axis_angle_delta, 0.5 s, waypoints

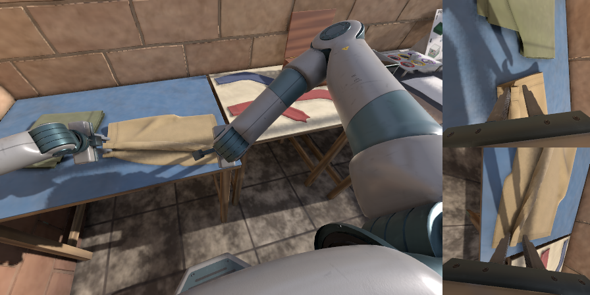R 544 -155 33, 61 -7 -79, 78 -9 62, 34. L 698 259 36, 61 -7 -79, 78 -8 62, 34. Base. Head -19 50. Camera 128 -24 567, 60 -21 -77, -32 -95 0

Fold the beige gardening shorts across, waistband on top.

right position: 1.2 -0.1 1.1; rotation: -0.14 0.86 0.49 0.1; gripper: 5.6
left position: 1.1 -0.1 1.1; rotation: -0.90 -0.44 0.01 0.1; gripper: 5.6
base: 0.0 0.0 0.0
